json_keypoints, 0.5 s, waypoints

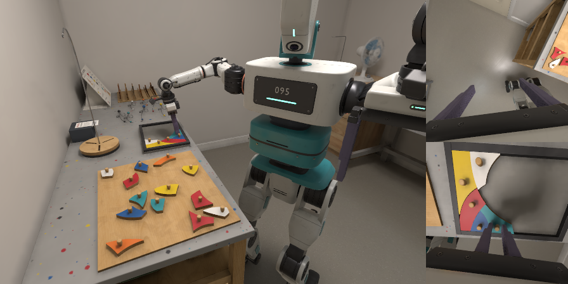R 69 -605 43, -12 9 -99, -59 -81 0, 26. L 409 318 310, 0 0 -100, 0 -100 0, 128. Base. Camera 850 295 573, -69 -57 -46, -63 78 -2
{"right": {"points": [83.3, -615.7, 161.4, 82.4, -586.4, 42.8, 55.7, -623.2, 42.6]}, "left": {"points": [408.7, 317.6, 430.5, 408.8, 243.6, 310.5, 408.7, 391.6, 310.5]}, "base": [0.0, 0.0, 0.000]}

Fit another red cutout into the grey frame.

{"right": {"points": [91.8, -612.2, 203.0, 91.0, -582.9, 84.4, 64.2, -619.7, 84.2]}, "left": {"points": [408.8, 317.4, 430.6, 409.0, 243.3, 310.6, 408.8, 391.3, 310.6]}}
